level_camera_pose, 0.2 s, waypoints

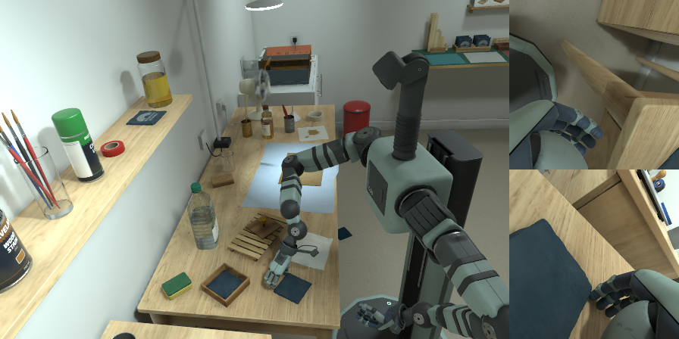R -23 1065 901, -14 98 12, -65 0 -76, 60, tips 12 3 104, 18 76 105, 3 75 105, -10 76 102. L 227 1051 741, -81 -1 58, 0 -100 -1, 37, tips 12 -15 105, 18 -64 105, 3 -64 106, -11 -65 102. Base. Camera 1858, -6 54 84, 99 10 0
R494766475486598512435500424060t500500500i500500500m500500500r500500500 L557763435419499558500400499037t500500500i500500500m500500500r500500500 B500500500

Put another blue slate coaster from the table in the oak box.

R498766472486598511438500421061t501499500 L557763435419499558500400500037t500499500m500501500r500501500
